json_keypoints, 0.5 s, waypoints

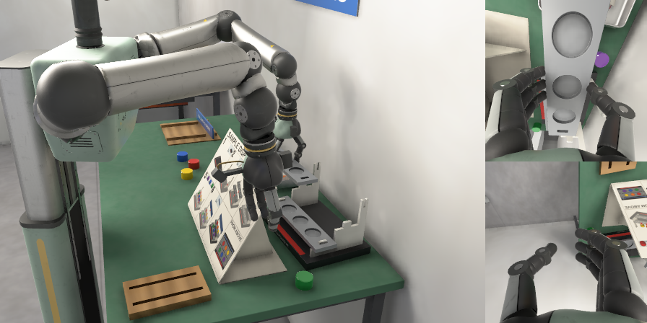R 499 -369 1132, 13 4 -99, -31 95 0, 29, tips 0 -24 145, 23 23 147, 0 22 147, -23 22 147. L 571 200 991, 1 0 -100, 92 40 0, 62, tips 0 42 145, 23 -38 146, 0 -38 146, -23 -38 146. Base. Camera 466 -1142 1617, -2 90 -43, 100 3 1
{"right": {"points": [483.5, -373.8, 1250.6, 506.5, -392.1, 1131.7, 491.5, -345.7, 1131.6], "thumb": [0.0, -24.2, 145.1], "index": [23.0, 22.6, 146.6], "middle": [0.0, 22.3, 146.6], "ring": [-23.0, 22.5, 146.7]}, "left": {"points": [570.6, 200.1, 1110.8, 608.9, 216.7, 991.0, 533.5, 183.6, 990.6], "thumb": [0.0, 42.1, 144.7], "index": [23.0, -37.9, 146.3], "middle": [0.0, -37.9, 146.5], "ring": [-23.0, -37.9, 146.4]}, "base": [0.0, 0.0, 0.000]}

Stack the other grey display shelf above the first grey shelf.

{"right": {"points": [483.4, -374.4, 1250.2, 506.3, -392.8, 1131.3, 491.4, -346.3, 1131.2], "thumb": [0.0, -24.6, 145.0], "index": [23.0, 22.8, 146.6], "middle": [0.0, 22.2, 146.5], "ring": [-23.0, 22.6, 146.6]}, "left": {"points": [654.3, 55.4, 1100.2, 686.9, 69.8, 980.8, 625.5, 42.3, 979.7], "thumb": [0.0, 16.5, 139.7], "index": [23.0, -24.1, 144.3], "middle": [0.0, -24.3, 144.5], "ring": [-23.0, -24.3, 144.5]}}
